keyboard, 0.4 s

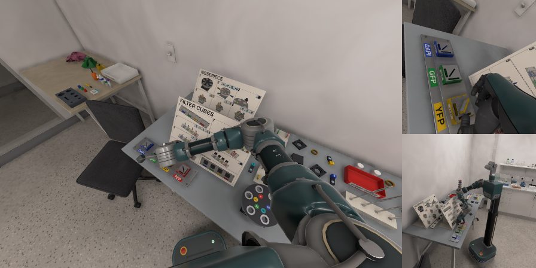R -161 632 348, -3 100 -2, -19 1 98, 25, tips 16 19 107, 16 75 108, 6 43 74, -10 41 64, -22 40 57. Base. Head -14 51. Camera 679, 0 78 63, 100 0 0

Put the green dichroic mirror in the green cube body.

> d19 r67 s10 q14 ring 0 -1 1 little 0 -1 1
